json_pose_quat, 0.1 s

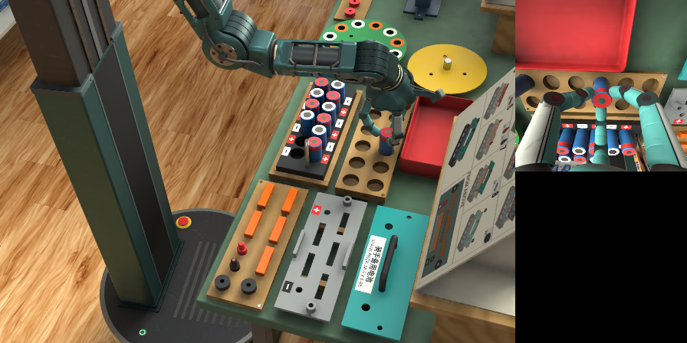R 520 43 75, 0 0 -100, -57 -82 0, 27, tips 0 -21 152, 20 11 152, -18 11 152. Base. Camera 563 -1014 1114, -21 64 -74, 97 22 -8
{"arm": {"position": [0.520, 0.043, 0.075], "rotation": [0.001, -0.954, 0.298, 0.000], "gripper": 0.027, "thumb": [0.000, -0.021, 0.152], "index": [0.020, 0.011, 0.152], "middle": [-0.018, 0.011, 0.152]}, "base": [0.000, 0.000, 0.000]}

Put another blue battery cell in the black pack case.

{"arm": {"position": [0.520, 0.043, 0.085], "gripper": 0.012, "thumb": [0.000, -0.009, 0.148], "index": [0.005, 0.003, 0.146], "middle": [-0.006, 0.003, 0.145]}}
